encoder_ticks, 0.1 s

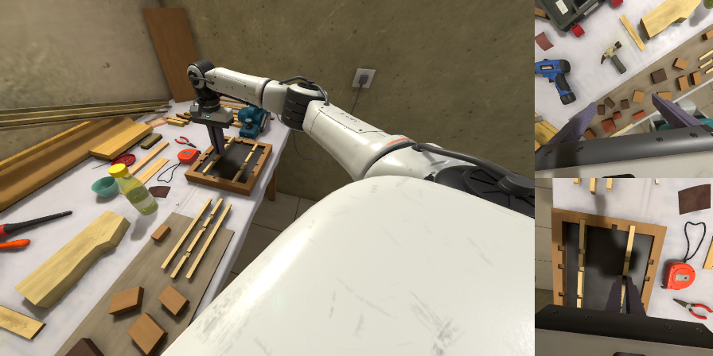R joints 85 31 -77 46 -100 94 -101, 621 -332 55, 0 0 -100, 90 43 1, 9. L joints 117 74 -84 120 113 -112 51, 330 330 226, 0 0 -100, 0 -100 0, 128. Torso joints 359. Base. Camera 125 -59 460, 48 -51 -71, -73 -68 0
3016,2404,1169,2572,910,3118,893,9,3374,2888,1088,3415,3337,771,2632,128,359,0,0,2048

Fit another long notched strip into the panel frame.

3011,2403,1168,2572,909,3112,893,0,3374,2887,1088,3415,3336,771,2632,128,359,0,0,2048
